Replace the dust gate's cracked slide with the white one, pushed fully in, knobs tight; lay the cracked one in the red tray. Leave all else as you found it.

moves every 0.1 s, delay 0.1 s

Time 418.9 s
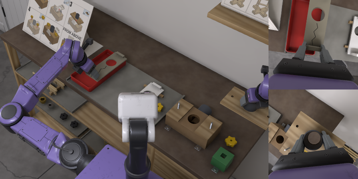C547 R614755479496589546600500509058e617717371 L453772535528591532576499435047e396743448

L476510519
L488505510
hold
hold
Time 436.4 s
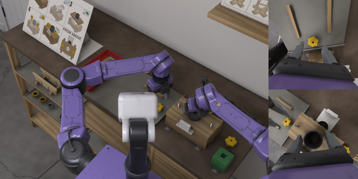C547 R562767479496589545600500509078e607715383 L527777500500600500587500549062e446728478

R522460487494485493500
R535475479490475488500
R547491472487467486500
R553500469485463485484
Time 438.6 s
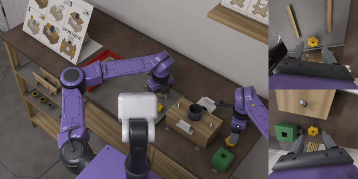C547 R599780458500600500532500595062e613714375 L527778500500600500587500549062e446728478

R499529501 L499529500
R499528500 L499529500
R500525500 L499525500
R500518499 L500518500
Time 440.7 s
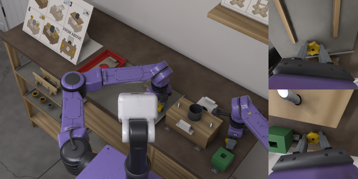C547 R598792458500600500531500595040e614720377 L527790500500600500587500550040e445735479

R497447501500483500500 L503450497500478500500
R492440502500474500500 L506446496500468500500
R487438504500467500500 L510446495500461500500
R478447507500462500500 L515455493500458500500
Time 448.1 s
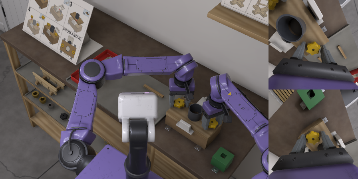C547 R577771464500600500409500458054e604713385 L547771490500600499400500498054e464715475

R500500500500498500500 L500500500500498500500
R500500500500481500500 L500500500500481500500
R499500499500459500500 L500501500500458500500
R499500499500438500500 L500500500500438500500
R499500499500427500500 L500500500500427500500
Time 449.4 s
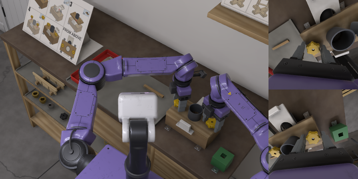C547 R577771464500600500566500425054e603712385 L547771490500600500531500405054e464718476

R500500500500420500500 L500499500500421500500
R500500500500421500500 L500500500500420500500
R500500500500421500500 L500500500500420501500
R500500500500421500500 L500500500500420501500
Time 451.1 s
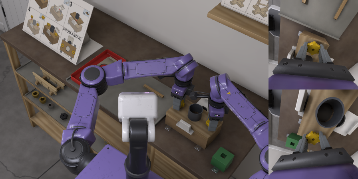C547 R577771464500600500509500600040e603711385 L547772490499600500548500588040e465726478

R500500499500542500500 L500500500500542500500
R500500499500563500500 L500500500500562500500
R500500499500574500500 L500500500500573499500
R500500499500578500500 L500500500500577499500
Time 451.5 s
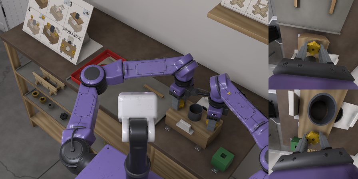C547 R577771465500600500539500592040e603711385 L547772490499600500573501568040e465725478

R500500499500580500500 L500500500500579499500
R500500499500580500500 L500500500500579500500
R500500499500581500500 L500500500499580500500
R500500499500581500500 L500500500499580500500
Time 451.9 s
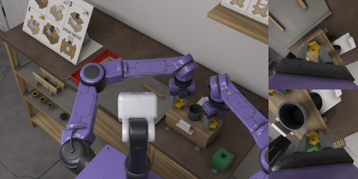C547 R577772465500600500594500534040e603711385 L547772490500600501600501493040e464721477

R499500499500581500500 L500500500499580500500
R499500499500580500500 L500500500499579500500
R499500499500580499500 L500500500499579500500
R499500499500580500500 L500500500499579500500
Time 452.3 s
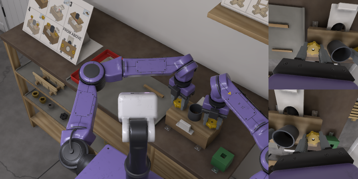C547 R577772465500600500588500453040e603712385 L547772490500600501562501421040e464719477

R499500499500581500500 L500500500499580500500
R499500499500581500500 L500500499499580500500
R499500499500581500500 L500500499499580500500e501497499
R499500499500581500500 L500500499499580501500
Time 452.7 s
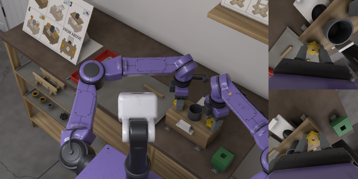C547 R577772465500600500524500403040e604713385 L547772490501600501483501401040e464717476

R499500499500580500500 L500500499499580501500
R499500499500580500500 L500500499500579501500
R499500499500578500500 L500500499500578501500
R499500500500561500500 L500500499500561501500
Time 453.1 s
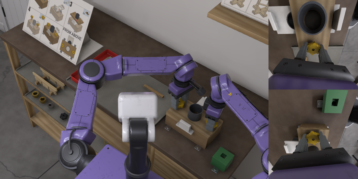C547 R577772464500600500444500417040e605714385 L547772490501600500415501447040e464716476

R499500500500538500500 L500500500500538501500
hold
hold
L500500500500502501500
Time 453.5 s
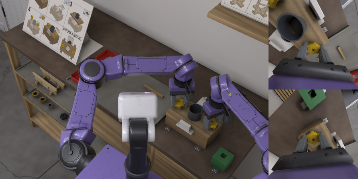C547 R577772464500600500410500457040e605714385 L547772490500600500400500496040e464715475

hold
hold
R499500500500500500514 L500500500500500500514
hold
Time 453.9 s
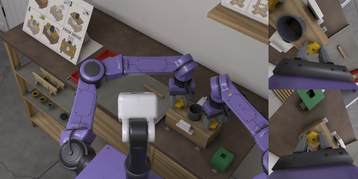C547 R577772464500600500409500459040e605714385 L547772490500600500400500498040e464715475

R500500500500498500500 L500500499500498501500
R500500500500481500500 L499500499500481501500
R500500500500458500500 L499499499500458501500
R500500500500438500500 L500499500500438500500
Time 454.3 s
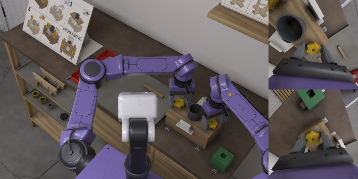C547 R577772464500600500410500456054e605714385 L547772490500600500400500495054e465714475

R500500500500427500500 L500500500500427500500
R500500500500423500500 L500500501501423500500e498508503
R500500500500421500500 L500500500501421500500
R500500499500420499500 L500500500500421500500
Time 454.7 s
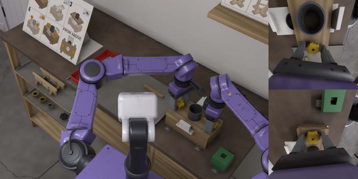C547 R577772464500600500459500409054e604714385 L547772490500600500426500433054e465716475

R500500499500420499500 L500500500500420500500
R500500500500420500500 L500499500500420500500
R500499500500421500500 L500499500501420500500
R500499500500421500500 L500500500501421500500
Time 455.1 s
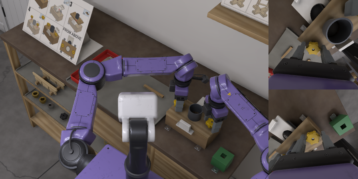C547 R577772464500600500540500408054e604713385 L547772490500600500501500400054e464718476

R501499500500421500500 L500500500501421500500
R500500500500420500500 L500500500500421500500
R500500500500420500500 L500499500500420500500
R500500500500420500500 L500500500500420500500e502511503
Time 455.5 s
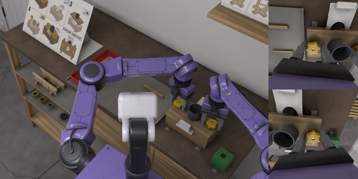C547 R577772464500600500595500468054e603712385 L547771490500600501574500433054e464719477

R500500500500421500500 L500500500500420500500
R500500500500421500500 L499500500500421500500
R500500500500421500500 L499500500500421500500
R500500500500420500500 L500499499500421500500
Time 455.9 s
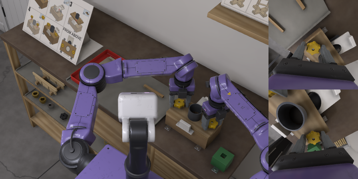C547 R577772464500600500587500549054e603711385 L547772490500600500599500511054e464722478

R500500500500422500500 L500500499500422501500
R500500500500439500500 L500500499500439501500
R500500500500462500500 L500500500500462500500
hold
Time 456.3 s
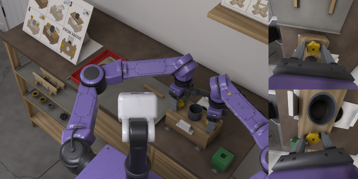C547 R577772464500600500519499598054e603711385 L547771490499600500556500583054e465725478

R500499499500494500460 L500500500500494500460
R500499499500499500460 L500500500500498500460
R500499499500500500460 L500500500500500500460
R500500499500500500490 L500500499500500500490
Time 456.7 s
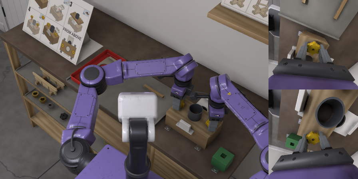C547 R577772464500600500509500600040e603711385 L547771490500600500548500588040e465725478

R500500499500502500490 L500500499500502500490
R500500499500519500490 L500500499500519500490
R500500499500542500500 L500500500500542500500
R500500499500562500500 L500500500500562500500
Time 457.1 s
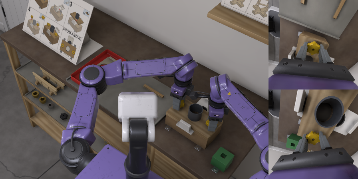C547 R577772465500600500517499599040e603711385 L547771490500600500555500584040e464725478

R500500499500573500500 L500500499500573500500
R500500499500578500500 L500500499500577500500
R500500499500580500500 L500500499500579500500
R500500499500580500500 L500500499500580500500
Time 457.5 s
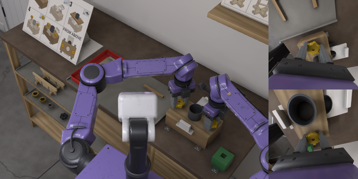C547 R577772465500600500579500561040e603711385 L547771490500600500597500525040e464723478

R500500499500580500500 L500500499500580500500
R500500499500580500500 L500500499500580500500
R499500499500580500500 L500500499500579500500
R499500498500581500500 L500500499500579500500e499496499
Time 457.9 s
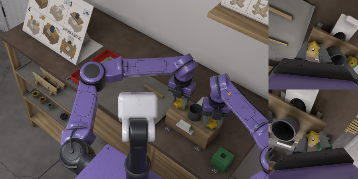C547 R577772465500600500598500483040e603712385 L547772490500600500583500444040e464720477

R499500499500581500500 L499500499500579500500
R499500499500580500500e500499499 L499500499499580500500
R499500499500580500500 L499500499499580500500
R499500499500580500500 L499500499499580500500
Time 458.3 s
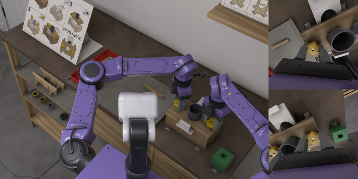C547 R577772465500600500553500415040e604713385 L547772490500600500514500401040e464718476

R499500499500580500500 L499500500500580500500
R499500499500580500500 L499500500500579500500
R499500499500580500500 L499500500500579500500
R499500499500580500500 L499500500500579500500
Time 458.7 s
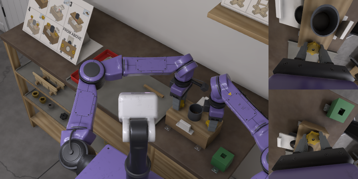C547 R577772464500600500472500404040e604713385 L547772490500600500436500423040e464716476

R499500499500579500500 L499500500500578500500
R499500500500561500500 L499500500500561500500
R499500500500538500500 L500500500500538500500
hold
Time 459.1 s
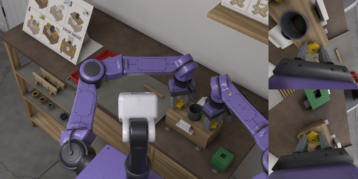C547 R577772464500600500413500450040e604714385 L547772490500600500401500488040e464715475

hold
hold
L500500500500501500500
hold
hold
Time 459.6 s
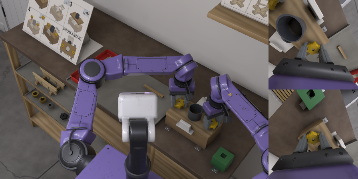C547 R577772464500600500409500458040e604714385 L547772490500600500400500498040e464714475

R499500500500500500514 L500500500500500500514
hold
hold
hold
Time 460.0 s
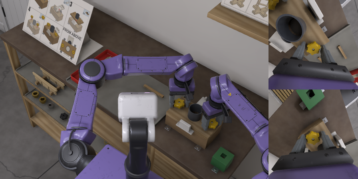C547 R577772464500600500409500459054e604714385 L547772490500600500400500498054e464714475

R500500500500498500500 L500500500500499500500
R500500500500481500500 L500500500500481500500
R500500500500458500500 L499500500500459500500
R500499500500438500500 L499500500500438500500
R500499500500427500500 L500500500500427500500e500508503
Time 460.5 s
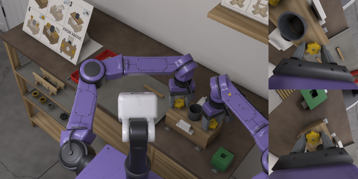C547 R577772464500600500416500446054e604714385 L547772490500600500401500484054e464714475

R500499500500423500500 L500500500500422500500
R500500500500421500500 L500500500500421500500
R500500500500420500500 L500500500500420500500
R500500500500420500500 L500500500500421500500
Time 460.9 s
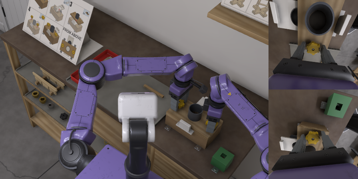C547 R577772464500600500478499402054e604713385 L547772490500600500442500419054e464717476

R500499499500421500500 L500499500500421500500
R500499499500421500500 L500499500500421500500
R500499500500421500500 L500500500500420500500
R500500500500420500500 L500500500500420500500
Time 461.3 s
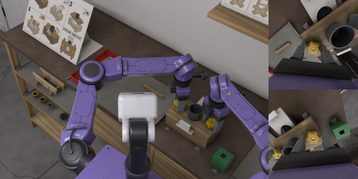C547 R577772464500600499558499419054e603712385 L547772490500600500521500402054e464718476

R500500500500420500500 L500500500500420500500
R500500500500420500500 L500500500500420500500
R500500500500421500500 L500500499500421501500e502511503
R500500500500421500500 L500500500500421501500
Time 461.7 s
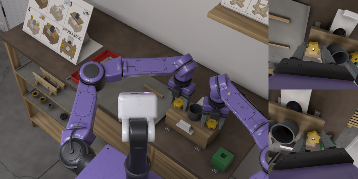C547 R577772464500600500599499489054e603711385 L547772490500600500587500450054e464720477

R500500500500421500500 L500500500500421501500
R500499500500420500500 L500500500500420500500
R500499500500420500500 L500500499500420500500
R500499500500422500500 L500500499501422500500
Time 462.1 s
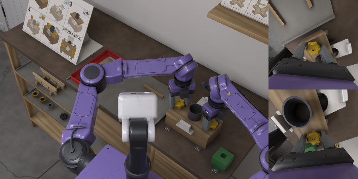C547 R577772464501600500575499566054e603711385 L547772490500600500595500531054e464723478

R500500500499439500500 L500500499500439500500
R500500500499462500500 L500500500
L500500500500483500500
R500500500500494500460 L499500500500494501460
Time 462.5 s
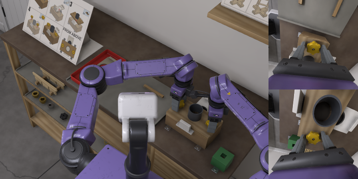C547 R577772464501600500514500599054e603711385 L547772490500600500553500585054e464725478

R500500499500499500460 L500500500500498501460
R500500499500500500460 L500500500500500500460
R500500499500500500490 L500500500500500500490
R500500499500502500490 L500500500500502500490
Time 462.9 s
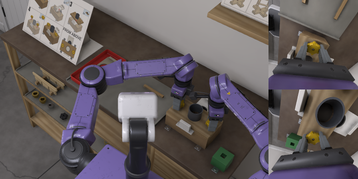C547 R577772464501600500509500600040e603711385 L547772490500600500548500588040e465725478

R500500499500519500490 L500500500500519500490
R500500499500542500500 L500500500500542500500
R500500499500562500500 L500500500500562500500
R500500499500574500500 L500500500500573500500
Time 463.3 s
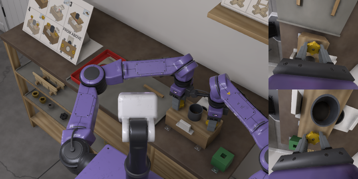C547 R577772465501600500531500595040e603711385 L547772490500600500567500575040e465725478

R500500499501578500500 L500500500500577500500
R500500499501580500500 L500500500500579500500
R500500499501580500500 L500500499500579500500
R500500498501581500500 L500500499500580500500
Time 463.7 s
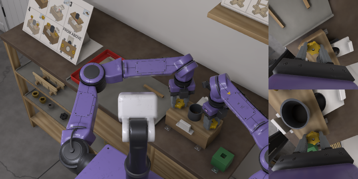C547 R577772465500600500590500544040e603711385 L547772490500600500600500504040e464722477

R500500498500581500500 L500500499500580500500
R500500498500581499500 L500500499500580500500
R499500498500580499500 L500500499500579500500
R499500498500580499500 L500500499499579500500
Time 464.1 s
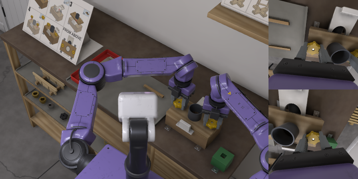C547 R577772465500600499593500462040e603712385 L547772490500600501570500428040e464719477

R499500498500580499500 L500500499500580500500e500497499
R499500499500581499500 L499500499500580500500
R499500499500581499500 L499500500500580500500
R499500499500580499500 L499500500500579500500
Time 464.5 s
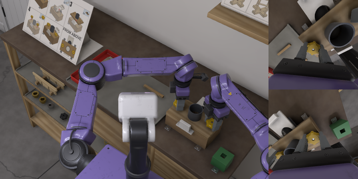C547 R577772465499600500534500406040e604713385 L547772490500600500493500400040e464718476

R499500499500580499500e500499499 L500500500500580500500
R499500499500580499500 L500500500500580500500
R499500499500580499500 L500500500500580500500
R499500499500579500500 L500500500500578500500
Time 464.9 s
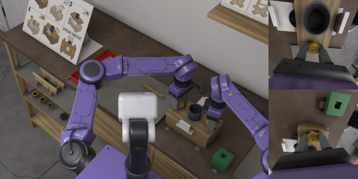C547 R577772464500600500444500417040e604713385 L547772490500600500415500447040e464716475

R499500500500561500500 L500500500500561500500
R499500500500538500500
hold
L500500500500506500500
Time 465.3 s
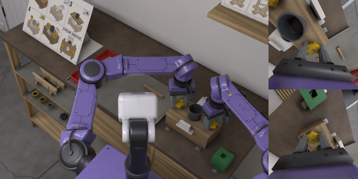C547 R577772464500600501410500456040e605714385 L547772490500600500400500495040e464715475

hold
hold
hold
R499500500499500500514 L500500500500500500514
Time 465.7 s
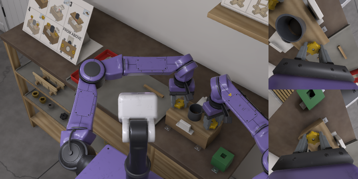C547 R577772464500600501409500459040e605714385 L547772490500600500400500498040e464714475

hold
hold
hold
R500500500500498500500 L500500500500499501500
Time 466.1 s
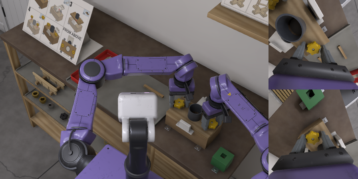C547 R577772464500600500409500459054e604714385 L547772490500600500400500498054e464714475

R500500500500481500500 L500500500500481501500
R500500500500458500500 L500500500500458500500
R500500500500438500500 L500500500500438500500
R500500500500427500500 L499500500500427500500
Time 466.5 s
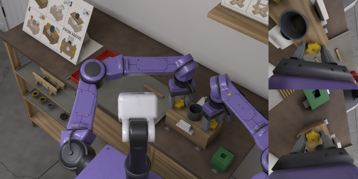C547 R577772464500600500426500432054e604713385 L547772490500600500406500467054e465715475

R500500500500423500500 L499499500500423500500e498508503
R500499500500421500500 L500499500500421500500
R500499500500420500500 L500500499501421500500
R500499500500420500500 L500500500501420500500
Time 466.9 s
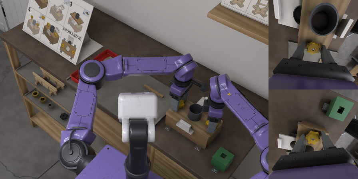C547 R577772464500600500489500401054e604713385 L547772490500600499450500413054e464716476

R500500500500420500500 L500500500501420500500
R500500499500421500500 L500499500500420500500
R500500499500421500500 L500500500500421500500
R500500500500421500500 L500500500500421500500
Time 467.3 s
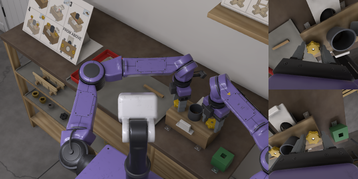C547 R577772464500600500566500425054e603712385 L547772490500600500531500405054e464718476

R500500500500420500500 L500500500500421500500
R500500500500420500500 L500500500500420500500
R500500500500420500500 L500500500500420500500e501510503
R500500500500421500500 L500500500500420500500
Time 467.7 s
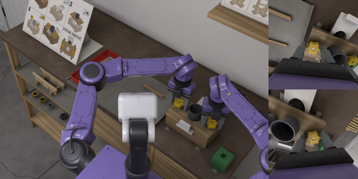C547 R577772464501600500600499500054e603712385 L547772490500600500591500460054e464720477

R500500500499421500500 L500500500500420500500
R500500500499421500500 L500500499500421501500
R500499500499420500500 L500500499500421501500
R500499500500422500500 L500500499500422501500
